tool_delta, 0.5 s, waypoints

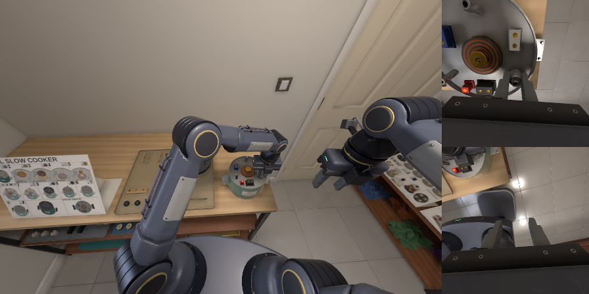R 295 371 200, 0 100 0, 99 0 -11, 48. L 193 600 373, 0 100 0, 100 0 -3, 19. Base. Camera 1593, 0 74 68, 100 0 0

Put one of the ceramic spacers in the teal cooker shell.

R500500500 L501500501500500500515 B500500500
